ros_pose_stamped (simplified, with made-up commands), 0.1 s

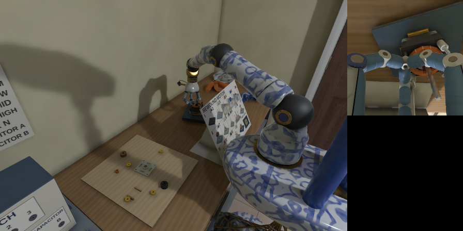R 598 -305 102, 0 -1 -100, -44 -90 1, 7, tips 0 -11 132, 10 6 132, -10 5 132. Base. Camera 65 635 681, 49 -69 -53, -82 -58 0
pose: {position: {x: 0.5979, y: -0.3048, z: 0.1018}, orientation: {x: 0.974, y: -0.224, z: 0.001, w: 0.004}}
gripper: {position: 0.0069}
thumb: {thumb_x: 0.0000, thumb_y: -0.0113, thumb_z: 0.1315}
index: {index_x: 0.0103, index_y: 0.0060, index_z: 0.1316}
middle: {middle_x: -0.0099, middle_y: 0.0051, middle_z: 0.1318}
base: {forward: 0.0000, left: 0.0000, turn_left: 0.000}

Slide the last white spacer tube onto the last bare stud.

pose: {position: {x: 0.5981, y: -0.3048, z: 0.0900}, orientation: {x: 0.974, y: -0.224, z: 0.002, w: 0.005}}
gripper: {position: 0.0000}
thumb: {thumb_x: 0.0000, thumb_y: -0.0079, thumb_z: 0.1287}
index: {index_x: 0.0039, index_y: 0.0024, index_z: 0.1271}
middle: {middle_x: -0.0038, middle_y: 0.0022, middle_z: 0.1278}
